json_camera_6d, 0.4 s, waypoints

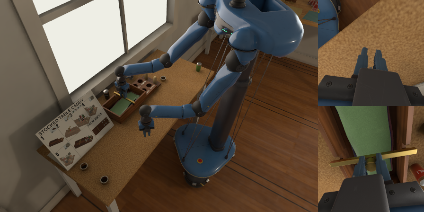R -256 -77 1659, 0 67 74, -83 -41 38, 23. L -79 180 1482, -1 67 74, -98 15 -14, 17. Base. Camera 2050, 1 -67 -74
{"right": {"position": [-0.256, -0.077, 1.659], "rotation": [-0.561, 0.613, -0.557, -0.828, -0.415, 0.377], "gripper": 0.023}, "left": {"position": [-0.079, 0.180, 1.482], "rotation": [0.204, 0.726, -0.657, -0.979, 0.147, -0.141], "gripper": 0.017}, "base": [0.000, 0.000, 0.000]}

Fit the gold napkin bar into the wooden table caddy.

{"right": {"position": [-0.257, -0.074, 1.661], "rotation": [-0.554, 0.612, -0.565, -0.833, -0.413, 0.369], "gripper": 0.000}, "left": {"position": [-0.079, 0.180, 1.482], "rotation": [0.204, 0.726, -0.657, -0.979, 0.147, -0.141], "gripper": 0.017}, "base": [0.000, 0.000, 0.000]}
